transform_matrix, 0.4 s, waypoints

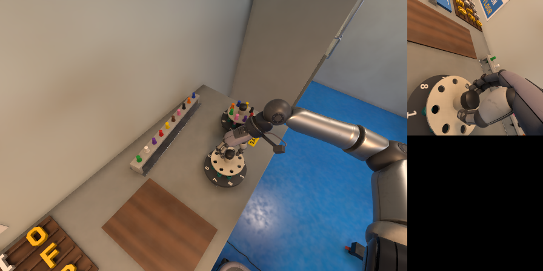R 433 -306 124, -2 -1 -100, 76 65 -2, 36, tips 13 15 104, 20 64 105, 5 64 105, -8 34 55. Base. Camera 354 31 630, 30 -54 -79, -82 -57 8
matrix: -0.655 0.756 -0.020 0.433 0.756 0.655 -0.007 -0.306 0.007 -0.019 -1.000 0.124; gripper: 0.036; thumb: 0.013 0.015 0.104; index: 0.020 0.064 0.105; middle: 0.005 0.064 0.105; ring: -0.008 0.034 0.055
base: 0.000 0.000 0.000

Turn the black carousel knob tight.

matrix: -0.987 -0.163 0.002 0.435 -0.163 0.987 -0.004 -0.305 -0.001 -0.004 -1.000 0.126; gripper: 0.037; thumb: 0.012 0.015 0.104; index: 0.021 0.064 0.105
